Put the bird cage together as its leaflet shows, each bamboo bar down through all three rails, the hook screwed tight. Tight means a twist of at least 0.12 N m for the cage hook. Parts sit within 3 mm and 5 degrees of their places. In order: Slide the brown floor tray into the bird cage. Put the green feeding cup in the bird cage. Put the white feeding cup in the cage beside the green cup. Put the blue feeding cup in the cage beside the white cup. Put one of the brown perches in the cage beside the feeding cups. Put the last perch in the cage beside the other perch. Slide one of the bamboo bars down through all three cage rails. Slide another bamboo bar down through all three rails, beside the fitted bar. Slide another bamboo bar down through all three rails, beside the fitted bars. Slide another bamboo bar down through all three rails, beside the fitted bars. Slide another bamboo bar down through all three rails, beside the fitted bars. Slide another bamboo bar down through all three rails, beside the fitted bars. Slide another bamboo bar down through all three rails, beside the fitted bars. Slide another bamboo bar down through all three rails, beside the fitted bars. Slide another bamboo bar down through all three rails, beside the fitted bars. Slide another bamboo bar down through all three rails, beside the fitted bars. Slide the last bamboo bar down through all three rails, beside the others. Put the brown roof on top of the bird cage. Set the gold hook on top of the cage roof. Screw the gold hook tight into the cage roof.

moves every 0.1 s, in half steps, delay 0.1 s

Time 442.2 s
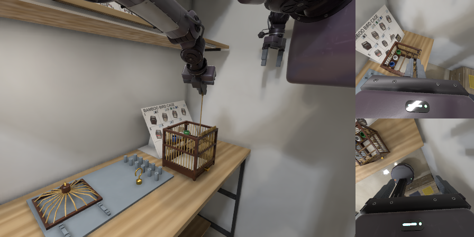C516 R616488476500600500587500550110e674403428 L527518428528566569593500462007e473462313

hold
hold
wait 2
L503502500
L503506503
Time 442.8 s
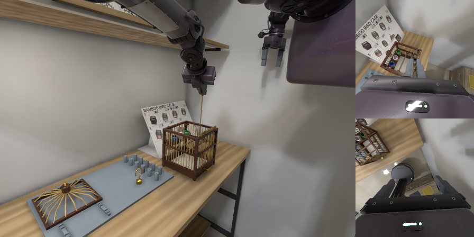C516 R616488476500600500587500550110e674403428 L528518428528566569593500462007e473462314

L503510503
L503512500
L503514497
L502512496
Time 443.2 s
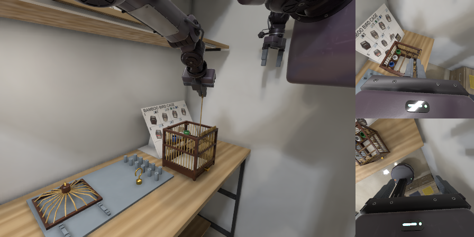C516 R616488476500600500587500550110e674403428 L528521429528567569593500462007e473463315

L500506497
hold
L502500499
hold
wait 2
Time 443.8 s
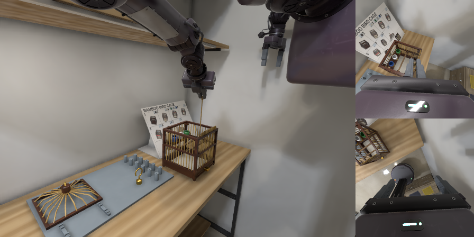C516 R616488476500600500587500550110e674403428 L528522429528566569593500462007e473463315

L503516497
L503534497
L500540497
L500540497
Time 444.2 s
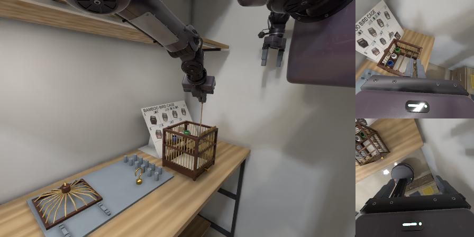C516 R616488476500600500587500550110e674403428 L528529429529567569593500462007e473465316

L500538497501500502500
L503534497
L503530497
L500526497
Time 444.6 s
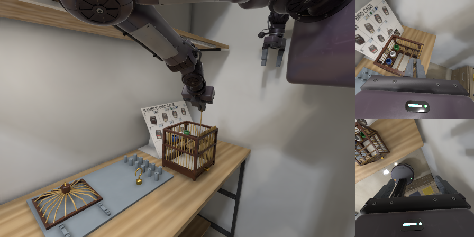C516 R616488476500600500587500550110e674403428 L528537429528566569592500462007e473468317

L500524497
L500524497
L502524499
L503528497
